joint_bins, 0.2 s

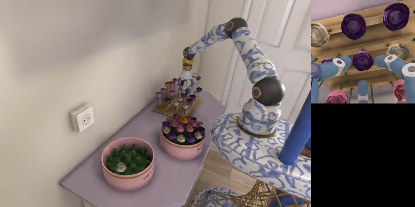R joints 47 52 22 83 -22 49 -68, 517 -296 132, 1 0 -100, 65 76 1, 43, tips 0 -30 146, 26 14 147, -26 15 146. Torso joints 583. Base. Camera 96 815 725, 43 -74 -52, -86 -51 3

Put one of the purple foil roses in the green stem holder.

127 132 126 128 127 124 129 77 128 128 128 128 128 128 128 128 128 128 128 128 128
